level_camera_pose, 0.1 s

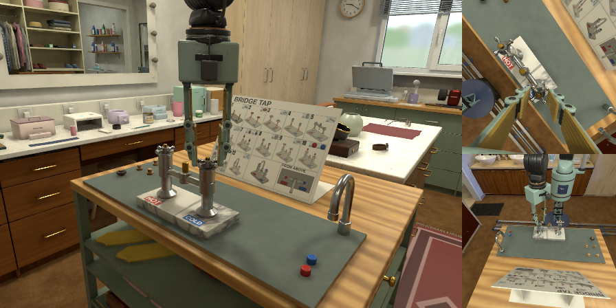R -46 209 656, 1 100 2, 99 -1 11, 45. Camera 1257, 1 30 95, 100 -4 0
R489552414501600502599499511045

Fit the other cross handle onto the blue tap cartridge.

R489552414500600501599500510059
